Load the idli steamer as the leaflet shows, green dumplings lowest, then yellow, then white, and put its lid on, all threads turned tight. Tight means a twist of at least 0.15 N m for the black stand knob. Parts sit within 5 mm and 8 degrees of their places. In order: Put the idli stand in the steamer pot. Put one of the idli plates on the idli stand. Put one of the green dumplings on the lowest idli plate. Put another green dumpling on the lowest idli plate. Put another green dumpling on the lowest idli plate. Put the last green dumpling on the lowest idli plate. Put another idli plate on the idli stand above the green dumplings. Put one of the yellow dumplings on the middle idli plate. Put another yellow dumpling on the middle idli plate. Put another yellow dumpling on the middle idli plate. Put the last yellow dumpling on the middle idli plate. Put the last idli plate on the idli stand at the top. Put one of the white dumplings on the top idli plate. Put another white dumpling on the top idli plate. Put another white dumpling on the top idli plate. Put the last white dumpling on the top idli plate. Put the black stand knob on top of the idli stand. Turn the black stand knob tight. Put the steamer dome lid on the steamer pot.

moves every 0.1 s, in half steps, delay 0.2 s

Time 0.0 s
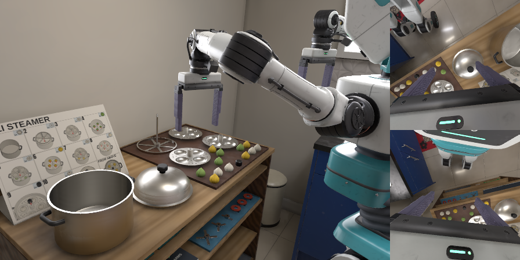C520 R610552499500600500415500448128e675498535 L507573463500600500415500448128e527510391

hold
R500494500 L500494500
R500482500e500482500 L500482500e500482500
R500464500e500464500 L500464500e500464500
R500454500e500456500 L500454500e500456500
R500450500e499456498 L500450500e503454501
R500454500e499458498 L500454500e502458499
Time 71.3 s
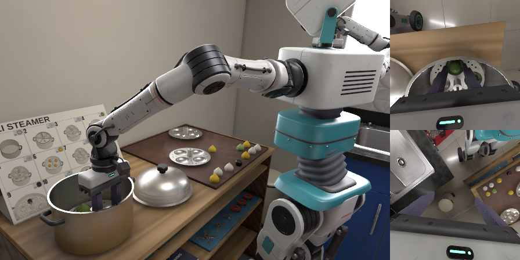C520 R653543583500600500402500479128e718510567 L448626409500600500445500417046e510516395

L506382511499506498500
L509378520500508500500
L517382537500510500500
L527390554501510497500
L539412576501512497500
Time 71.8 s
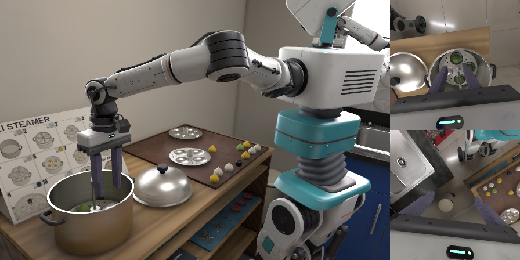C520 R653543583500600500402500479128e718510567 L449596413499600499441499419046e519507390

L545438595502512499500
L551472607502514499500
L556500614501514497500
L558518615501514497500
L562526612501514497500
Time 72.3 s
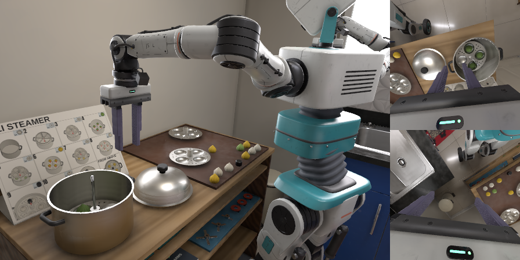C520 R653543583500600500402500479128e718510567 L461578437499600500432499427046e519504391

L565528609502516499500
L566530606502516499500
L570530605501516497500
L572528604501516497500
L573528602502516499500
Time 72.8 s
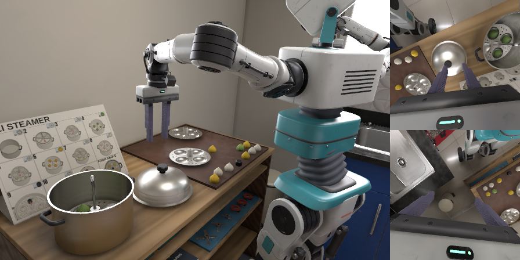C520 R653543583500600500402500479128e718510567 L480586470500600499421499439046e506510400

L574528599502516499500
L576528599502516499500
L578530598500518500500
L580530599500518500500e464606629
L582528599502516499500e482588633
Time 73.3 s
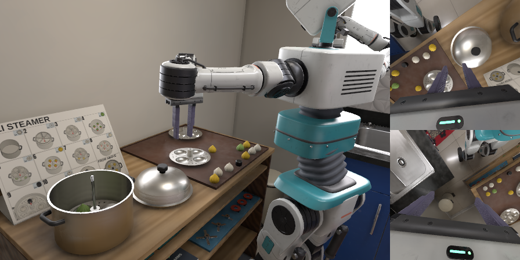C520 R653543583500600500402500479128e718510567 L499593495500600500413499450046e488537425

L582526597502516499500e494560631
L585528594501516497500e501530626
L583528594502516499500e507506625
L583528594502514499500e519506623
L583528594502514499500e534518619
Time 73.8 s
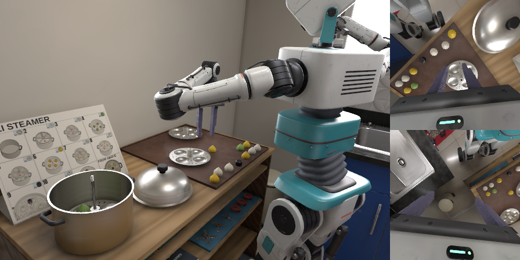C520 R653543583500600500402500479128e718510567 L521601522500600499407500464046e486551462

L584532592501514497500
L584534592501512497500
L584534592502512499500
L582538592502512499500
L580542591502510499500
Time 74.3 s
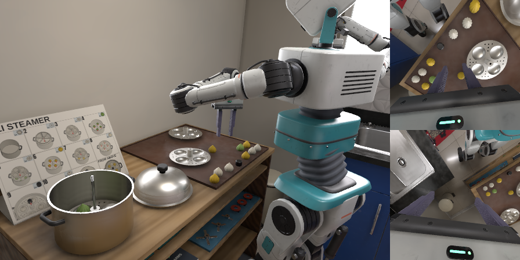C520 R653543583500600500402500479128e718510567 L544610548499600499403499476046e500557493

L573544583504508499500
L562544570503506497500
L541542547
L522536526
L510522509
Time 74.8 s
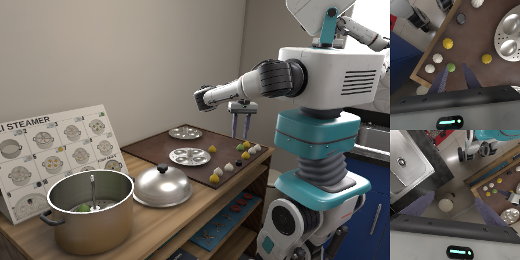C520 R653543583500600500402500479128e718510567 L564622570499600499401499484046e520560511

hold
hold
hold
L498522501e499502498
L497544503
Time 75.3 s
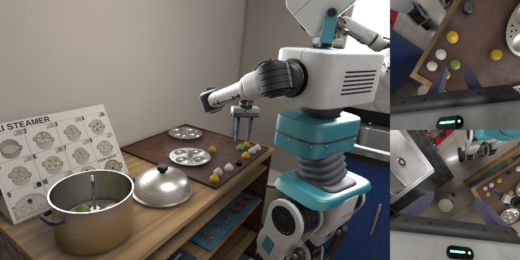C520 R653543583500600500402500479128e718510567 L565625572500600500401500484046e521561511

R500500500 L497548503
L499540503
L500524500
hold
hold
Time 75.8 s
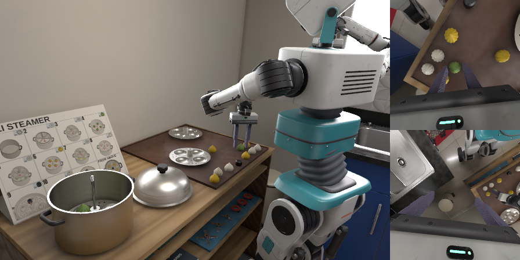C520 R653543583500600500402500479128e718510567 L565635572500600500401500484046e522564510

hold
L500500500500502500497
L500500500500502500496
hold
hold
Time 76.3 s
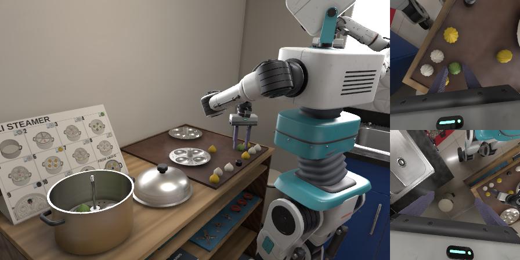C520 R653543583500600500402500479128e718510567 L565635572500600500401500485046e522564510

L500500500500498500497
hold
L500500500500500500497
hold
L500500500500500500497
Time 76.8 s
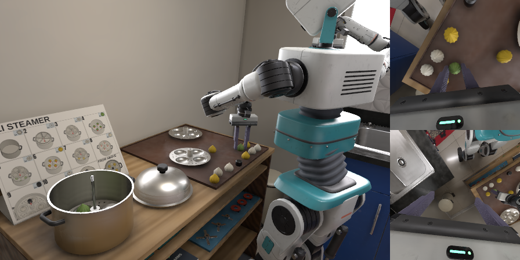C520 R653543583500600500402500479128e718510567 L565635572500600500401500484037e522565510

hold
L500490500
L500474500
L493460492500500500497
L480452477
L459452455
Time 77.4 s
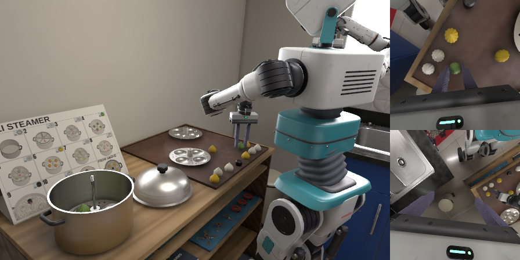C520 R653543583500600500402500479128e718510567 L564630571500600500401500484034e521563510

L439456428
L426462413500502500497e417484425
L420468407
L418470403
L418472401
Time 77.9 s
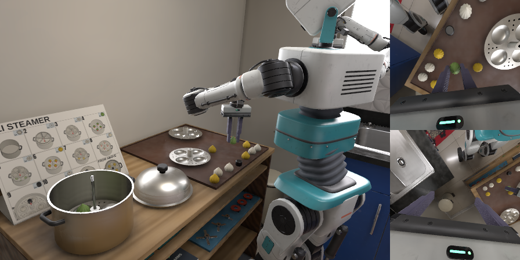C520 R653543583500600500402500479128e718510567 L547618552500600501401500485032e501559492

L418472401
L418472401
L418474403496502501497
L418474403496502501496
L416474404497502499508
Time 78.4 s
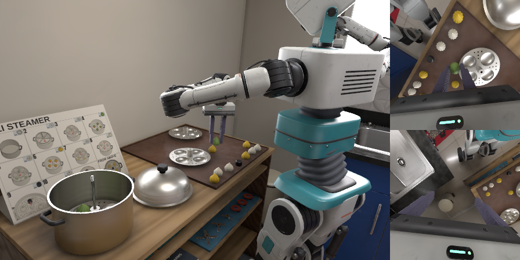C520 R653543583500600500402500479128e718510567 L525610525500600501401500486031e487551460

L416474402
L418474403
L419472405
L418472403
L416472404
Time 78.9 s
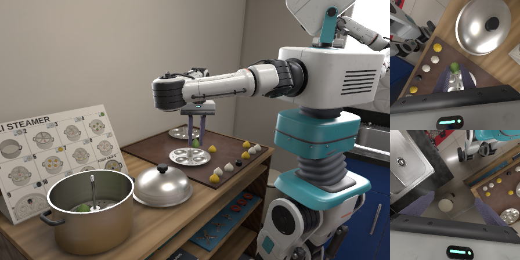C520 R653543583500600500402500479128e718510567 L502603498501600500401501487031e488534424

L416474404499502503500e556442409
L418474403
L418472403
L416472404
L416474404
